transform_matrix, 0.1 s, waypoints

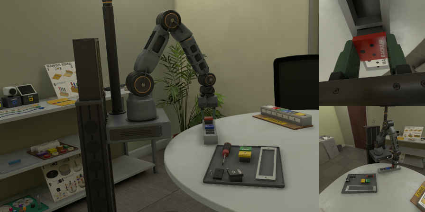R 393 72 76, 1 0 -100, -98 20 -1, 42. Base. Camera 12 -1572 483, 8 98 -20, 99 -10 -7
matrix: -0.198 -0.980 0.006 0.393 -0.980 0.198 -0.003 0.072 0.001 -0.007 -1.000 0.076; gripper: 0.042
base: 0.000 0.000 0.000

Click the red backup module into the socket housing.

matrix: -0.203 -0.979 0.011 0.393 -0.979 0.203 0.009 0.072 -0.011 -0.009 -1.000 0.066; gripper: 0.032
